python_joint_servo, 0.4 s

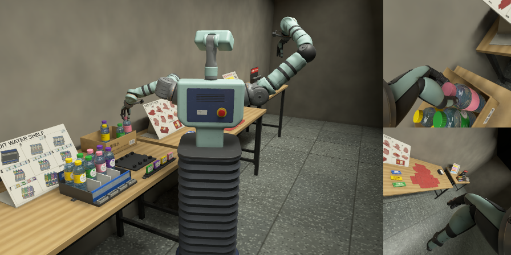R joints 7 130 22 86 152 -94 42, 383 -409 612, 0 0 -100, 100 0 0, 81, tips 13 -10 103, 18 89 104, 3 90 105. L joints 93 13 128 96 -42 -51 -45, 437 570 179, 0 0 -100, -62 -79 0, 21, tips 12 -20 105, 17 -54 106, 3 -52 105. Torso joints 374. Base. Camera -1565 -8 759, 95 6 -30, 7 -100 0
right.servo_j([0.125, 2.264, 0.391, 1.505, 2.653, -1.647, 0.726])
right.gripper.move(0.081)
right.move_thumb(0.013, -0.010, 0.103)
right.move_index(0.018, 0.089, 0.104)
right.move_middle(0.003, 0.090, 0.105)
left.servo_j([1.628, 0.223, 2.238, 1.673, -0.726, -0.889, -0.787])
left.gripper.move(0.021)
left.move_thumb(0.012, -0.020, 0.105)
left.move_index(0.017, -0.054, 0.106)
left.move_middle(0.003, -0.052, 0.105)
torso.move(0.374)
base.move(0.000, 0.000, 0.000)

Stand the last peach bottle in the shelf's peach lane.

right.servo_j([0.126, 2.261, 0.390, 1.509, 2.649, -1.645, 0.727])
left.servo_j([1.799, 0.213, 2.173, 1.707, -1.123, -0.812, -0.403])
left.gripper.move(0.005)
left.move_thumb(0.014, -0.027, 0.104)
left.move_index(0.017, -0.048, 0.104)
left.move_middle(0.003, -0.050, 0.105)
torso.move(0.375)
